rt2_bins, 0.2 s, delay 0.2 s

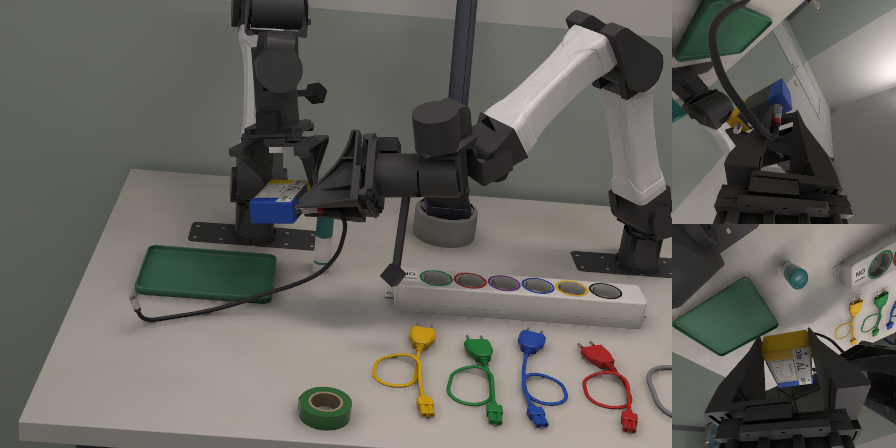R 192 -246 150, 20 14 -97, 23 95 19, 60. L 293 -220 161, -23 -96 -19, 68 -29 67, 28. Camera 1625 -232 762, -91 3 -42, 0 100 8

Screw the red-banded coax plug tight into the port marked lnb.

0 128 128 128 128 128 128 87 128 129 126 152 208 150 160
